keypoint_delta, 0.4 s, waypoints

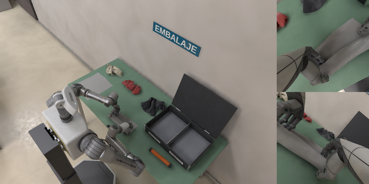R -71 1574 957, 16 97 17, 68 -23 70, 54, tips 13 16 134, 25 86 136, 7 86 135, -12 86 131. L -204 1569 1096, -43 79 -44, -55 -62 -56, 32, tips 14 -24 135, 25 -72 136, 7 -73 136, -11 -63 132. Base. Camera 1603, 2 75 67, 100 -2 0

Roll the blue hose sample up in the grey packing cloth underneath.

R489505489531493532506489506t502510500i500489500m500489500r500490500 L500500500508509508492491492t502485497i499509498m499507497r500500500 B500500500
